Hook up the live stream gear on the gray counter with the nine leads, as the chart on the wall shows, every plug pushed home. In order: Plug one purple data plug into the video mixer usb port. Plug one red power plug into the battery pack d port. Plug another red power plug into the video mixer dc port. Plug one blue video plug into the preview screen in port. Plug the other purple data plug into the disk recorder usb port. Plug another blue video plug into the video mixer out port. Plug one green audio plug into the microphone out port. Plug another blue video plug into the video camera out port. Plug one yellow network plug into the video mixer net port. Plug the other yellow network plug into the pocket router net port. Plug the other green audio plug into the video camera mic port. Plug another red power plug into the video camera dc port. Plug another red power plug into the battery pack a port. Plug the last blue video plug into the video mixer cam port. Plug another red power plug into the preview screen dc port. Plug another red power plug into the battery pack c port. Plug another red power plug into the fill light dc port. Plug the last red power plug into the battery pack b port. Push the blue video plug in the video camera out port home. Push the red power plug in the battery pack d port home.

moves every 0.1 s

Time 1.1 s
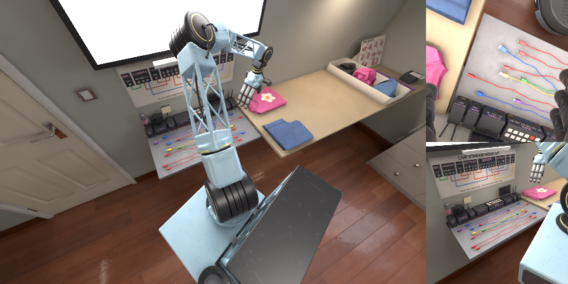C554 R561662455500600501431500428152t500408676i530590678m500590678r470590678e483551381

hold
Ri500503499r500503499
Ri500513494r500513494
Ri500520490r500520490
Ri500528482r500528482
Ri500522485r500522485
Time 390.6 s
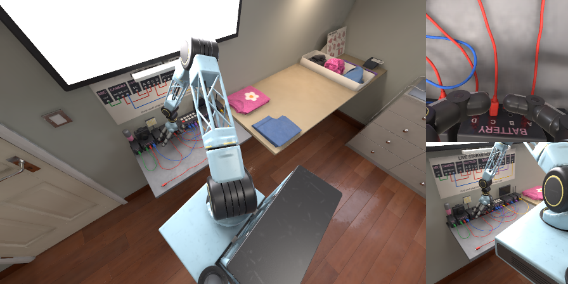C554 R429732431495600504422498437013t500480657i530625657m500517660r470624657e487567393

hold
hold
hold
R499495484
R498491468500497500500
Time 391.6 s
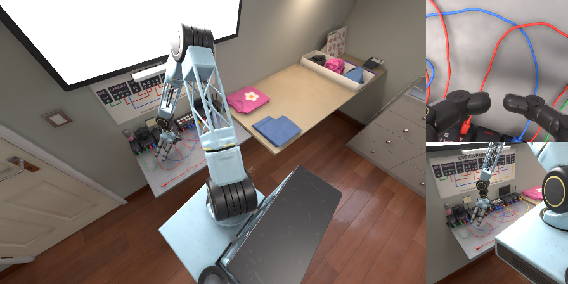C554 R427726400495600501452498412013t500480657i530625657m500517660r470624657e482555384

R496492445499465498500
R497495445498465498500
R497496446499465498500
R496497445499465499500e485494489
R496498444499466499500e481495488
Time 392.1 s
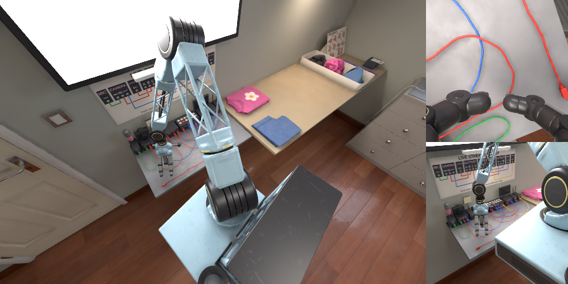C554 R425723373498600498513498401013t500480657i530625657m500517660r470624657e475549377

R497501445499469499500e476496485
R497502446500472499500e469496481
R497503449500477499500e467497479
R498503453500483499500e468497479
R499504461500491499500e471499480
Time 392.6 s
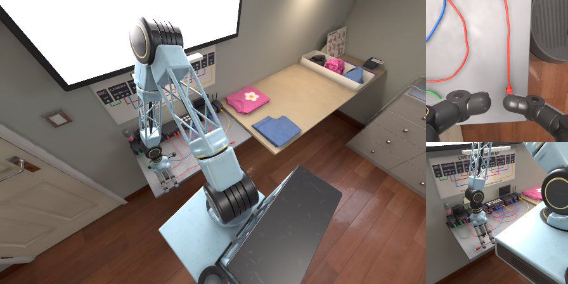C554 R424725347501600499551498414013t500480657i530625657m500517660r470624657e460547367

R498503468e476500483
R499502482e486500490
R500501493499500500500e496500497
Re501501501
hold
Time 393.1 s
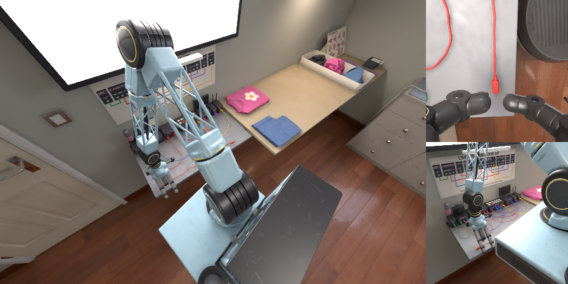C555 R424725341501600498552498415013t500480657i530625657m500517660r470624657e453547362

hold
R500518500
R500536500501501500500e475532510
R499545499e477544520
R498538500
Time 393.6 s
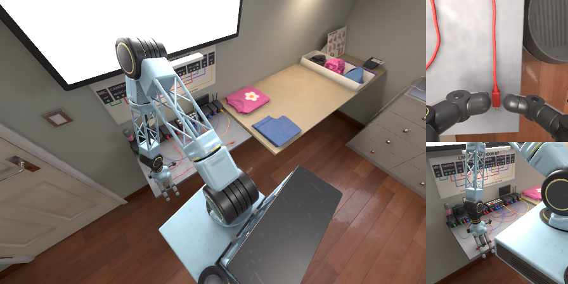C554 R424739340502600498551498414013t500480657i530625657m500517660r470625657e447557366

R500523500
R500509500
hold
hold
hold
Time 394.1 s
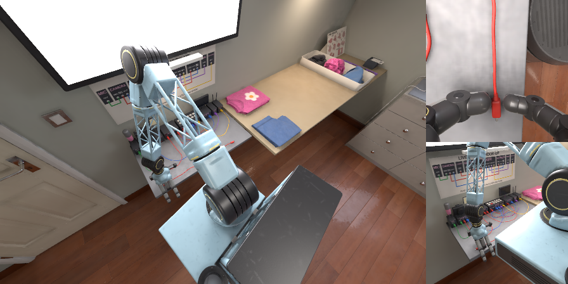C554 R423743340501600499551498414013t500480657i530625657m500517660r470625657e445564370

R500501500
R501503500
R501505501500500501500
R501506501
R500506501
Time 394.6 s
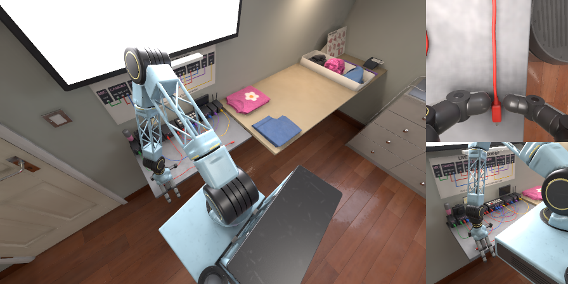C555 R424745341500600499551499414013t500480657i530625657m500517660r470625657e446566372

R500506500
R500506499
hold
R500501500
R500500500t500500501
hold
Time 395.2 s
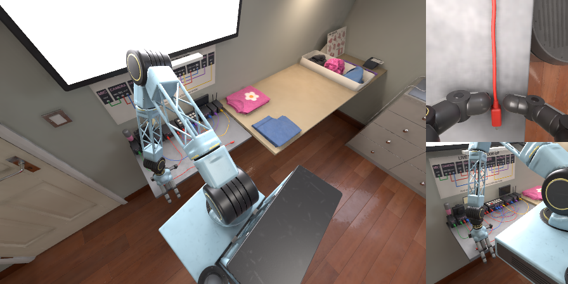C554 R424746341500600499551499414013t500481657i530625657m500517660r470625657e446569374

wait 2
Rt500500501
hold
Rt500503501m500496500
Rt500505500m500495500
Rm500495500
Rt500504500m500495500
Rt500503500m500495500
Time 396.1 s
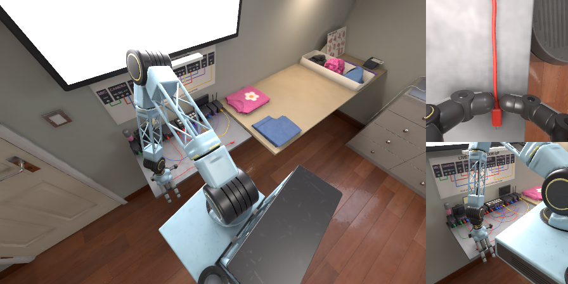C554 R424746341500600499551499414004t500485658i530625657m500512660r470625657e446569374

Rt500503500m500495500
Rt500501499m500496498r500499501
Rt500506497i500496503m500489494r500496504
Rt500510494i500492506m500483490r500493506
Ri500492507m500483489r500493506
Ri500492506m500485491r500492506
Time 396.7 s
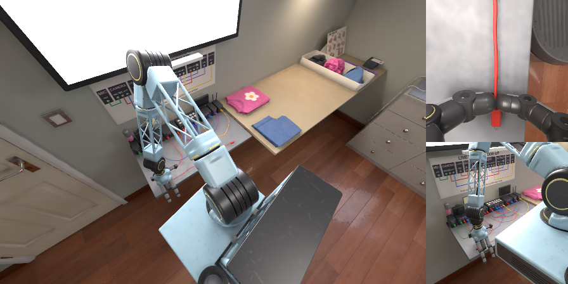C554 R424746341500600499551499414000t500487657i530618662m500509660r470619662e446569374

Rt500507496i500492506m500489493r500492506
Rt500505498i500495504m500492496r500492506
Rt500503499i500503498m500496498r500492505
Ri500508494r500498501
Ri500504497r500508494
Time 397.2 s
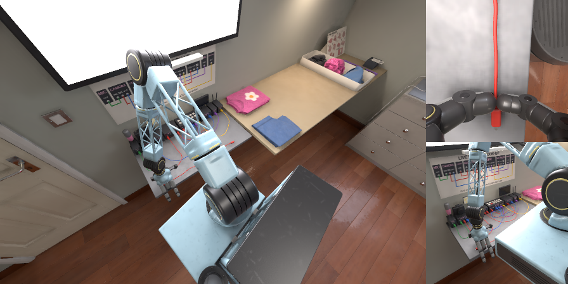C554 R424746341500600499551499414000t500487658i530613667m500509660r470608669e446568374

Ri500504497
Rm500494497r500510493
Ri500504497r500509492
Ri500504497r500508493
Ri500504497r500506494
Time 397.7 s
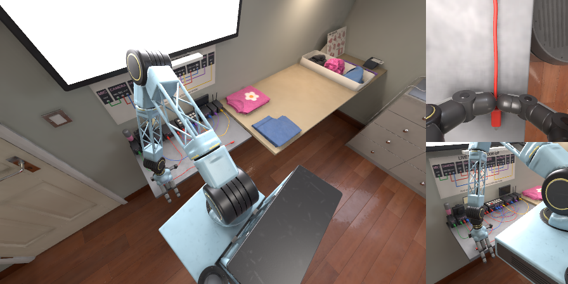C554 R424746341500600499551499414000t500487658i530616664m500509660r470622659e446568374

Rr500503498
hold
hold
hold
R500485506
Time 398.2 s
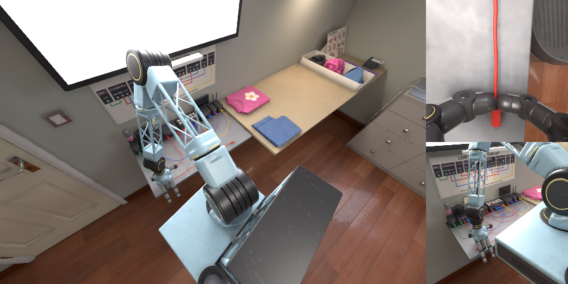C554 R424746341500600499551499414000t500487658i530618663m500509660r470626656e446568374

R500470512500501500500e505462477
R498462520500507500500e520458485
R497465525499513500500e531468498
R494471535498521500500e538478509
R492477540499526500500e539487515
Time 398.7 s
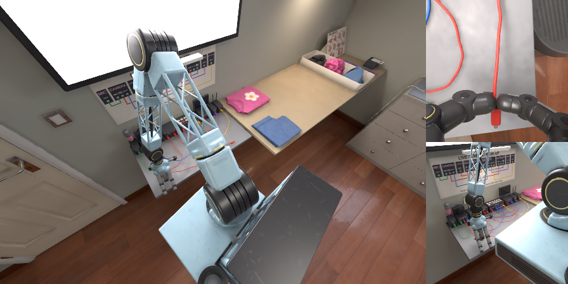C555 R422731351500600498537498407000t500487658i530618663m500509660r470625656e456552369

R491485542499530500500e531495514
R491492543499531501500
R490497541499532501500
R490500540499532501500
R491501541500531501500
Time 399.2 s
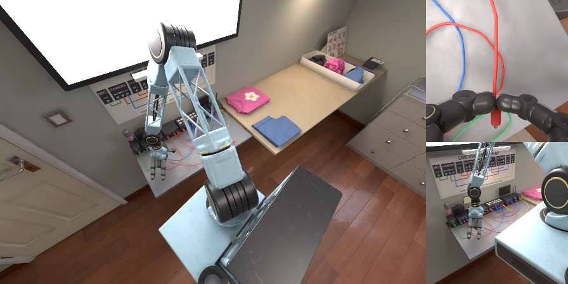C554 R418726372497600497483496402000t500487658i530618663m500509660r470625656e469553377

R491502542500531501500
R491503542500531501500
R491505543500531501500
R491507544501528502500
R490510543501525502500
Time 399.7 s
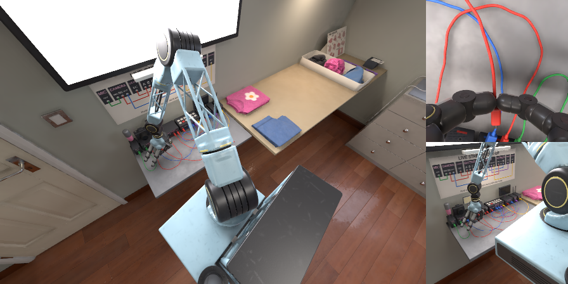C554 R413728393494600498435495424000t500487658i530618663m500509660r470625656e471558382

R490515541501519501500
R490520539501511500500
R491523532501504500500
R492523524
R494517514
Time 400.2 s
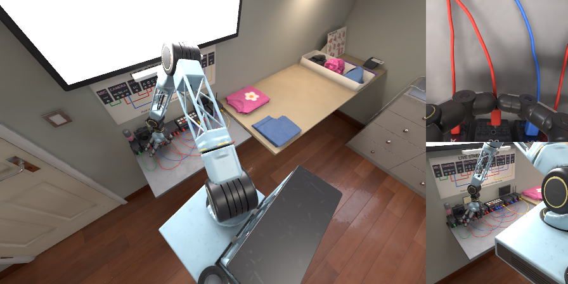C554 R408738411493600500422495438000t500487658i530618663m500509660r470625656e470571389

hold
hold
hold
hold
R498500503
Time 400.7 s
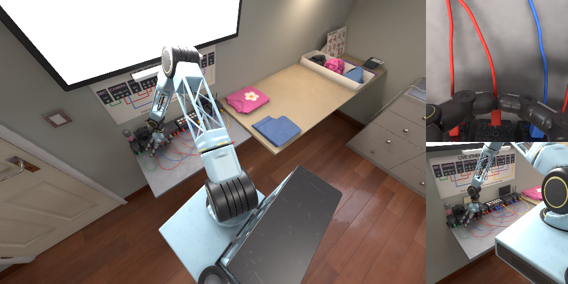C554 R408740413493600500422495437000t500487658i530618663m500509660r470625656e469573390

R496500505501500501500
R494500507
R494500507
R496500505
hold
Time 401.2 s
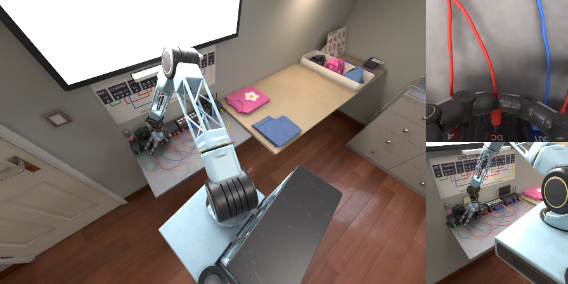C554 R405740416492600501422495437000t500487658i530618663m500509660r470625656e469574390

R499500501
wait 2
R498500501
R495499503
R493499504499500499500
R492498504
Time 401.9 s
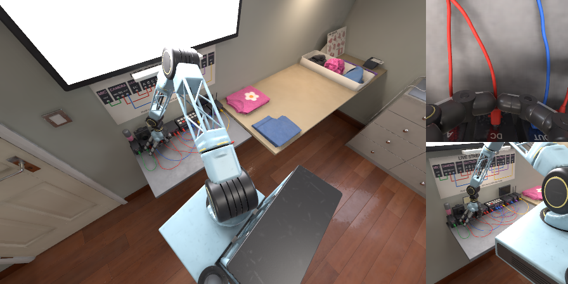C554 R404740416493600501422495437000t500487658i530618663m500509660r470625656e469575391

R492499505
R493499506i500504497r500502498
R493499506
R493499506r500502498
R494499506i500504497r500502498
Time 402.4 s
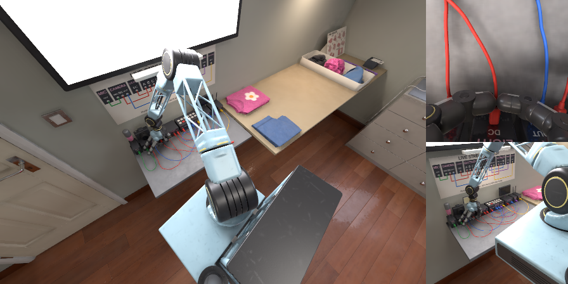C554 R403739417493600500422495438000t500487658i530621660m500509660r470626656e468576391

R494499507i500504496
hold
R494499507501500501500
hold
hold
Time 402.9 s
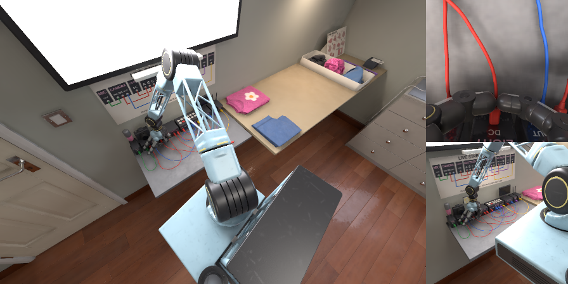C554 R403740417493600501422495438000t500487658i530621660m500509660r470627655e468576391

R496498504
R498498501
R500498499
R501498498i500504497r500502498
R501499498
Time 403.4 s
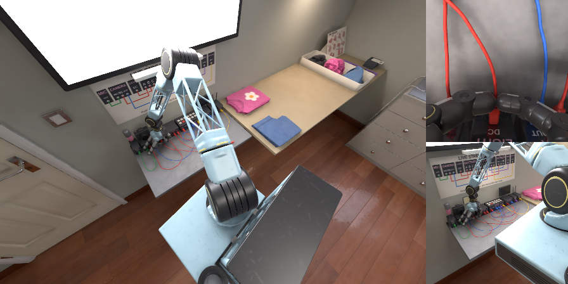C554 R403739416492600501422495438000t500487658i530622660m500509660r470627655e468575390

hold
Ri500503497r500501499
hold
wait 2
Rt500500499i500499501m500503500r500497503
Rt500496499m500508500
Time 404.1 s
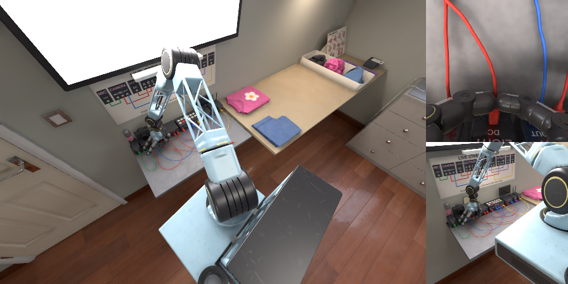C554 R403739416493600501422495438000t500487658i530626655m500509660r470628654e468575390

Rt500493499m500511500r500497503
Rt500493500i500499501m500508500
Rt500496500m500503500
hold
hold
R501499499t500500501
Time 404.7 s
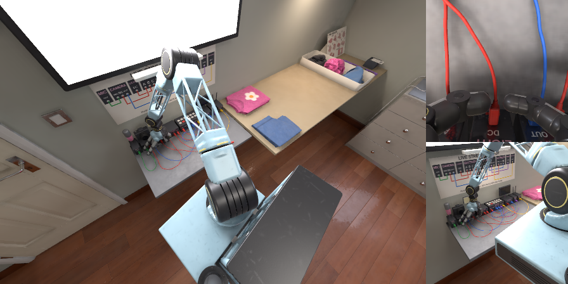C554 R403739416493600501422495438014t500481657i530625657m500518660r470625657e468575390

R501497499
R502493498
R502489497
R503484495
R504481494
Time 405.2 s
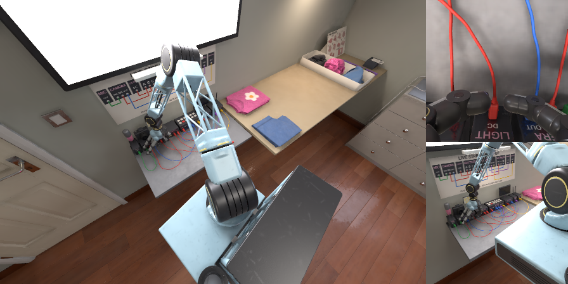C554 R405734414492600501422495438014t500480658i530625657m500518660r470625657e470571389

R503486496
hold
hold
hold
hold
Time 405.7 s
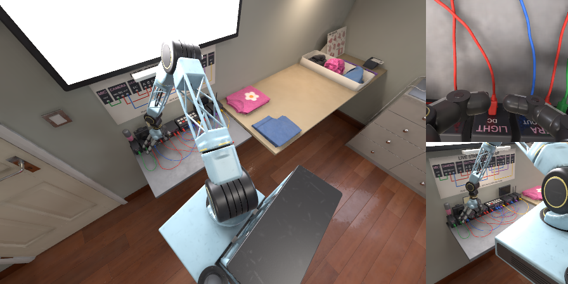C554 R405732414493600501422495438014t500480658i530625657m500518660r470625657e471568388

R516497500t500496500m500504501
R531494500499501500500t500493500m500507501
R546491501500505500500t500489500m500510500
R551490500500509500500t500488501m500511500
R554491499499514499500t500490501m500509500
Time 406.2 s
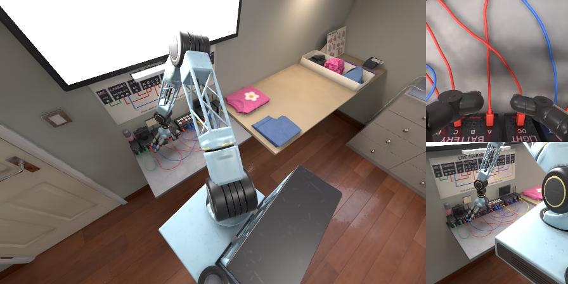C554 R424728414493600502417495444035t500470658i530625657m500528660r470625657e479561387

R556491500499517498500m500506500
R556492501499520498500t500496500
R556493500499521498500t500498499
R556494500499522499500t500499499
R556495500499523499500
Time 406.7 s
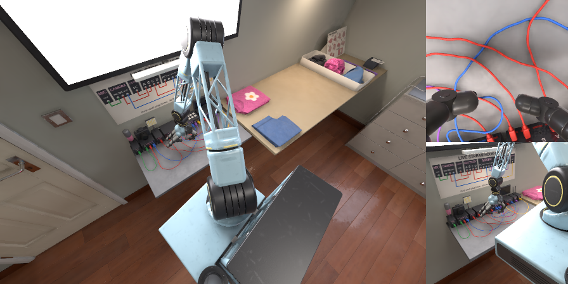C554 R452725414495600502403495477044t500465658i530625657m500532660r470625657e490551383

R555496500499524498500
R555496500499525498500
R555497500499525499500
R557498501499525499500
R557499500498524499500
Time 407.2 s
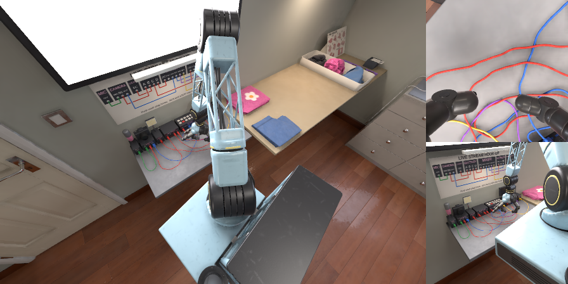C554 R480723414497600502402497521044t500465658i530625657m500532660r470625657e502546381

R555499500498523499500
R556500500499522499500
R556501500499521499500
R555502500499519499500
R555502500499517499500
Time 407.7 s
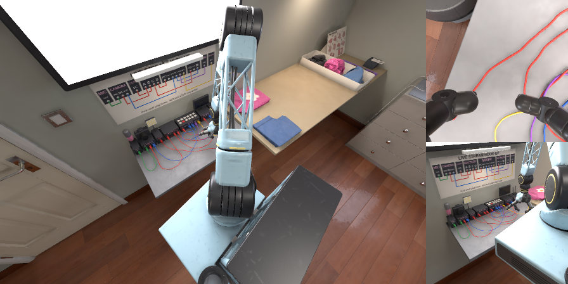C554 R508724414499600501417498555044t500465658i530625657m500532660r470625657e519545381

R551503500499512500500
R546503500500508500500
R539503500
R530502500
R517501500
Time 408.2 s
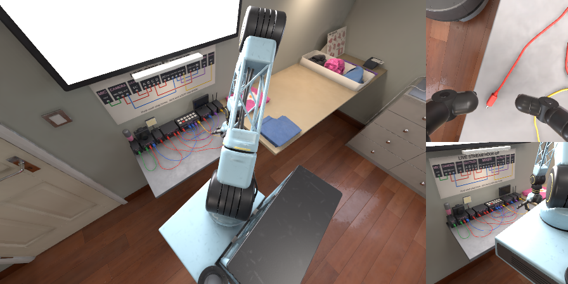C554 R528725414499600501422498563044t500465658i530625657m500532660r470625657e535546379

hold
hold
hold
R503510508501507501500t500505500m500496500
R506520515502514502500t500509500m500493500
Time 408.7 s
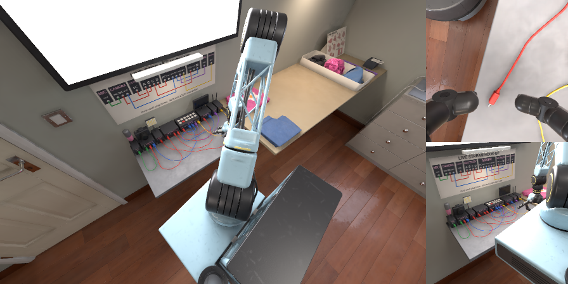C554 R530727416498600502426497567041t500467658i530625657m500531660r470625657e537547380

R507527517503518503500t500512500m500490500
R505528514504517503500t500511500m500489500
R503529508503512502500t500499500i500499501m500498499r500499501
R502528504502507501500t500500499i500495504m500496498r500497503
R501519502t500497500i500500499m500498500r500499500
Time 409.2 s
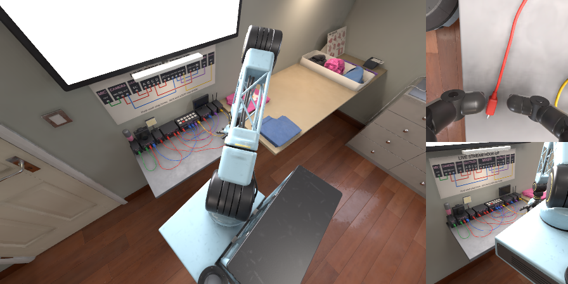C555 R532742421495600506443492582024t500474658i530622659m500522659r470623658e540560388

Rt500503500i500501499m500496501r500500499
Rt500504500r500502498
Rt500502500m500500501
Rt500503499i500498502m500496498r500499501
R500501499t500502500i500500501m500499500r500500501
